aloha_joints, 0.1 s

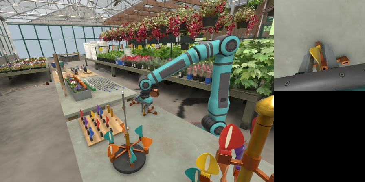R joints 52 -2 119 -3 60 131, 390 -437 38, 0 -6 -100, -2 -100 6, 26. Base. Camera 1072 18 509, -75 -56 -35, -58 81 -5
[0.909, -0.032, 2.082, -0.044, 1.042, 2.278, 0.24, 0.000, 0.000, 0.000]

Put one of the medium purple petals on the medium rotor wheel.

[0.909, -0.050, 2.046, -0.043, 1.096, 2.275, 0.24, 0.000, 0.000, 0.000]
